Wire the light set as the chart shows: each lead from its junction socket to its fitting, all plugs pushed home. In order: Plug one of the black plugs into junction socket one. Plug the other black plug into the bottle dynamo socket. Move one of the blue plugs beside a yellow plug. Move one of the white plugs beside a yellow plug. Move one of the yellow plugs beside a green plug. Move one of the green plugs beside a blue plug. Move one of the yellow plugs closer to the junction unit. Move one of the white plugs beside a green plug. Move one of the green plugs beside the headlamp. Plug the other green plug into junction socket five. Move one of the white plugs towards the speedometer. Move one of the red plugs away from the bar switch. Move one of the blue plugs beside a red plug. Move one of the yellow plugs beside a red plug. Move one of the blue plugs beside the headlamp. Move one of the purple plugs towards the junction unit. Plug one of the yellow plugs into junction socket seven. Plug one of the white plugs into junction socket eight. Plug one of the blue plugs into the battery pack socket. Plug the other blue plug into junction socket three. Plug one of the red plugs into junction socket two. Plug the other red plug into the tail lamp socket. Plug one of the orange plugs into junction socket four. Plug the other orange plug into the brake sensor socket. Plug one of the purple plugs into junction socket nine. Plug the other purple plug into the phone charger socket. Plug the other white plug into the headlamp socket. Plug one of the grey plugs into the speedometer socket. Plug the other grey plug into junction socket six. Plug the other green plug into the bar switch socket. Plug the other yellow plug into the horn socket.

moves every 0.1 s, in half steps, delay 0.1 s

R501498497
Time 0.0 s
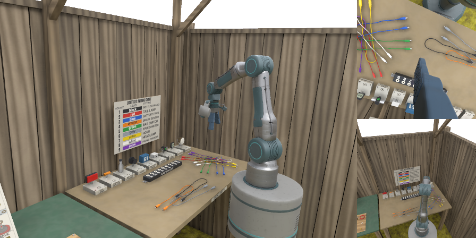C513 R557611670500600500450499413090e599508594

E490500
E465500
E432500
E402500
E388500
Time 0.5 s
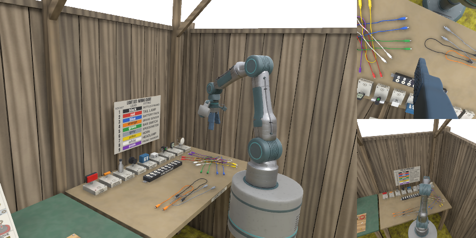C513 R557611670500600499450499413090e599508594

E394500
E420500
hold
hold
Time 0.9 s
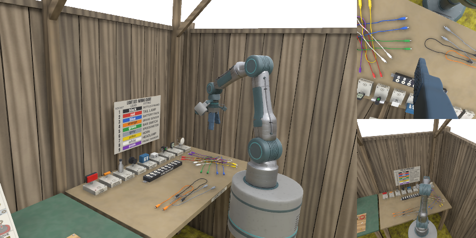C513 R557611670500600499450499413090e599508594

hold
hold
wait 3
E505500
E522501
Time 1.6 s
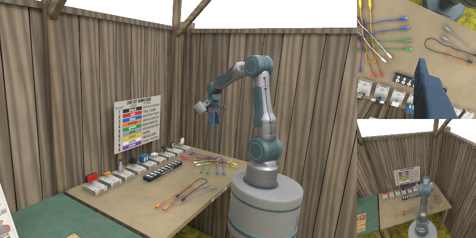C513 R557611670500600499450499413090e599508594

E550502
E583504
E613506
E637507
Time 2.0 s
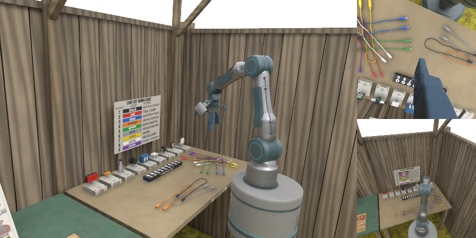C513 R557611670500600499450499413090e599508594

E653508
E660508
E657508
E645508
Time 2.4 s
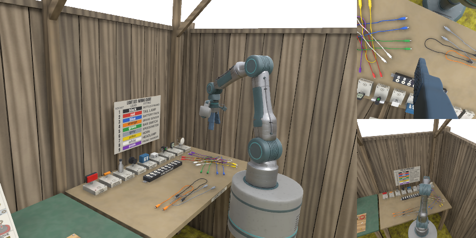C513 R557611670500600499450499413090e599508594

E624507
E596505
E561503
hold
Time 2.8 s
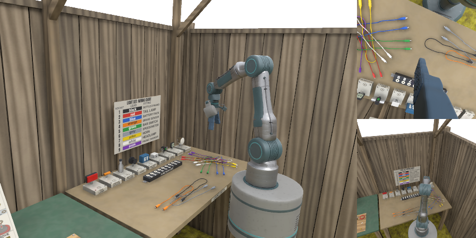C513 R557611670500600499450499413090e599508594

hold
hold
hold
hold
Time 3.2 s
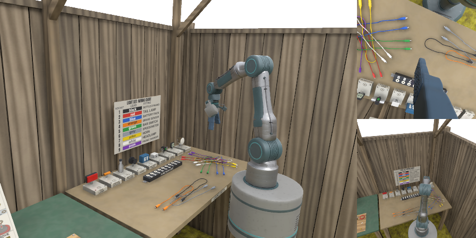C513 R557611670500600499450499413090e599508594

hold
R496508484495506498500
R488520470487512498500
R479532456482518497500
R476540447477522497500
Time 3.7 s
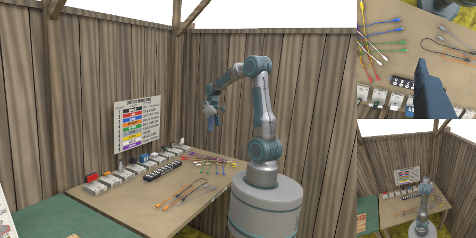C513 R555614666501600494445495417090e598508595

R473544441475526497500
R474546441475526497500
R473546441475526498500
R473544439473526496500
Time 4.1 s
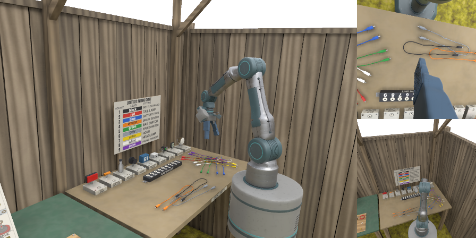C513 R549624654500597476430483430090e592511601

R472544439473526497500
R472544439475526496500
R472544441475528496500
R470544442473528497460
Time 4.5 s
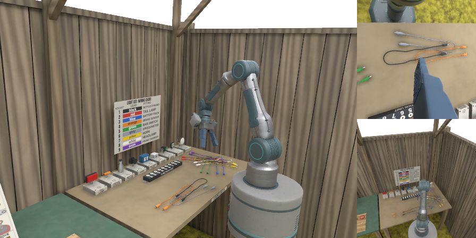C513 R543634642497591458418474449090e587514608

R470544443473526498460
R472544441473526497460
R471544442476526498460
R470544443476526497478
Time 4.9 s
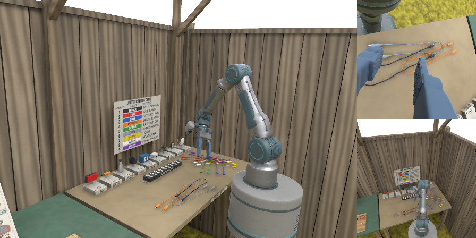C513 R536644631490581442409469472043e580520615

R471542443474526498500
R470542443475528497500
R471542443475528496500
R470544444475526495500
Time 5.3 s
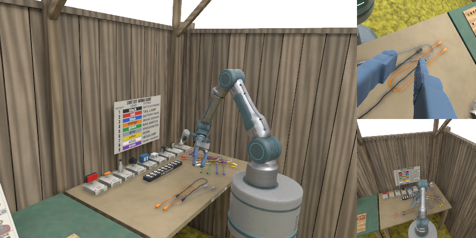C513 R529653619479569431405468496034e573527623

R471544443474526497500
R469542443475526497500
R469542444474528497500
R470542445475528496500
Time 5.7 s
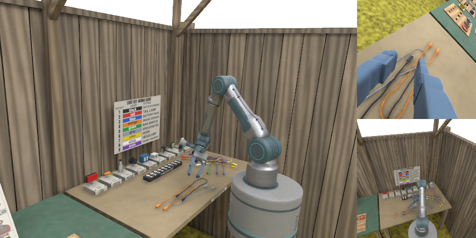C513 R522663608468556424406473520034e565537630

R471544448476526497500
R474544450476526498500
R477544461476524497500
R484542471480522497500
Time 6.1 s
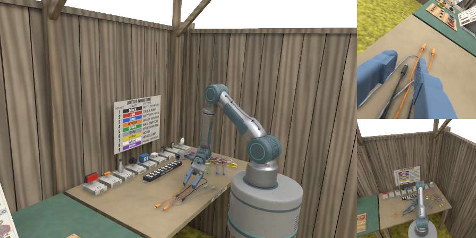C513 R516673597454543422411481542034e556550636

R492532485486516497500
R498520492491510499500
R501508498
R501502498
